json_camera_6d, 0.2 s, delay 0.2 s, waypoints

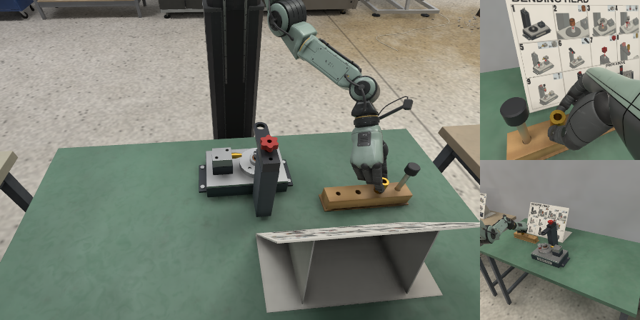R 401 63 759, 45 78 43, -52 62 -59, 11, tips 19 35 148, 20 78 150, 8 53 78, -13 50 70. Base. Camera 677, 2 -68 -73
{"arm": {"position": [0.401, 0.063, 0.759], "rotation": [0.726, -0.043, -0.687, -0.519, 0.622, -0.587], "gripper": 0.011, "thumb": [0.019, 0.035, 0.148], "index": [0.020, 0.078, 0.150], "middle": [0.008, 0.053, 0.078], "ring": [-0.013, 0.050, 0.070]}, "base": [0.000, 0.000, 0.000]}

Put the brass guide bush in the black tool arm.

{"arm": {"position": [0.322, 0.000, 0.720], "rotation": [0.726, -0.043, -0.687, -0.518, 0.622, -0.587], "gripper": 0.000, "thumb": [0.021, 0.045, 0.146], "index": [0.022, 0.068, 0.148], "middle": [0.008, 0.054, 0.076], "ring": [-0.013, 0.051, 0.068]}, "base": [0.000, 0.000, 0.001]}
